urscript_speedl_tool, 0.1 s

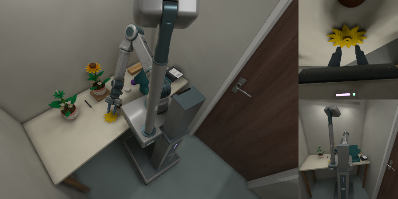R -210 969 600, -20 79 -58, 94 0 -33, 34. Base. Camera 1019, 6 79 61, 100 -8 0

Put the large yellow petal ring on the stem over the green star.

speedl(in_tool([0.016, -0.012, 0.068, -0.05, 0.00, -0.07]), a=5)
rq_move(176)
set_base([0.000, 0.000, 0.00])
